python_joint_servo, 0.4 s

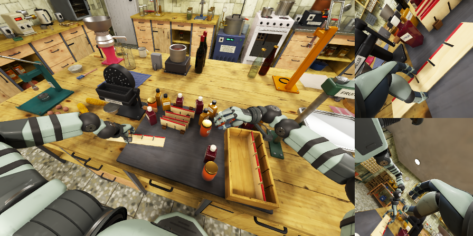R joints 85 38 85 79 -11 -74 -89, 464 -27 253, -35 75 -56, -24 51 83, 26, tips 13 20 105, 20 59 106, 5 59 105, -8 34 55. L joints 154 77 5 123 40 25 -49, 420 387 41, -5 -2 -100, -98 -19 6, 51, tips 13 -8 105, 20 -71 105, 5 -72 105, -8 -34 55. Torso joints 719. Base. Head 18 48. Camera 129 25 630, 63 21 -74, 31 -95 0
right.servo_j([1.483, 0.664, 1.481, 1.377, -0.189, -1.299, -1.551])
right.gripper.move(0.026)
right.move_thumb(0.013, 0.020, 0.105)
right.move_index(0.020, 0.059, 0.106)
right.move_middle(0.005, 0.059, 0.105)
right.move_ring(-0.008, 0.034, 0.055)
left.servo_j([2.694, 1.336, 0.079, 2.144, 0.703, 0.438, -0.849])
left.gripper.move(0.051)
left.move_thumb(0.013, -0.008, 0.105)
left.move_index(0.020, -0.071, 0.105)
left.move_middle(0.005, -0.072, 0.105)
left.move_ring(-0.008, -0.034, 0.055)
torso.move(0.719)
base.move(0.000, 0.000, 0.000)
head.move(0.316, 0.837)

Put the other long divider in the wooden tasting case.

right.servo_j([1.481, 0.664, 1.479, 1.376, -0.190, -1.300, -1.553])
right.move_index(0.020, 0.059, 0.105)
right.move_middle(0.005, 0.058, 0.105)
left.servo_j([2.884, 1.380, -0.123, 2.125, 0.648, 0.447, -0.945])
left.gripper.move(0.072)
left.move_thumb(0.013, 0.003, 0.105)
left.move_index(0.020, -0.082, 0.105)
left.move_middle(0.005, -0.082, 0.105)
torso.move(0.720)
